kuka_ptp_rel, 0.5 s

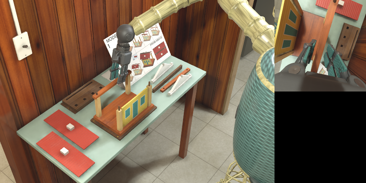R joints 110 41 59 99 110 56 -25, 792 -143 186, 8 27 -96, 96 -28 0, 36. Torso joints 666. Camera 168 1061 1302, 30 -68 -67, -92 -40 0

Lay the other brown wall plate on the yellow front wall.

PTP_REL {A1 5.28, A2 3.95, A3 -1.09, A4 3.55, A5 0.59, A6 6.20, A7 -0.20}
GRIP(33.2)
